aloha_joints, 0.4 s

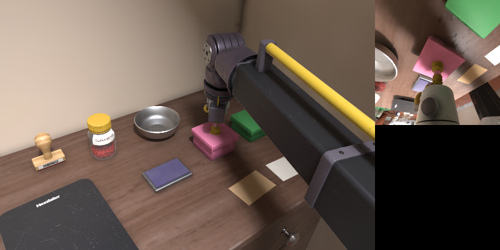R joints -30 92 239 198 0 -92 30, 848 453 867, 0 0 -100, 0 -100 0, 0. Torso joints 530. Camera 282 434 1301, 79 12 -60, 17 -98 4
[-0.516, 1.604, 0.239, 0.198, 0.000, -1.604, 0.515, 0.00, 0.530]

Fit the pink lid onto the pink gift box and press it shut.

[-0.516, 1.592, 0.240, 0.198, 0.000, -1.592, 0.516, 0.00, 0.530]
